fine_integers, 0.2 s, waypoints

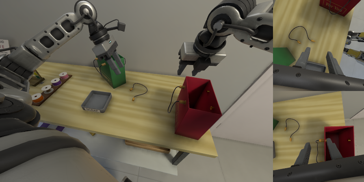R 503 72 247, 36 19 -91, 47 -88 0, 45. L 403 327 229, 18 -37 -91, -90 -43 0, 45. Base. Head 33 44. Camera 109 45 474, 61 40 -69, 55 -84 0
50313,7214,24678,-28858,-7213,-6240,4463,40287,32703,22923,24341,-15294,5143,4540,0,0,0,5791,7596

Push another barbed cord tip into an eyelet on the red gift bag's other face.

49010,5832,23984,-29482,-5461,-6375,4463,40777,32440,21438,22927,-17054,4733,4540,0,-4,0,5775,7583
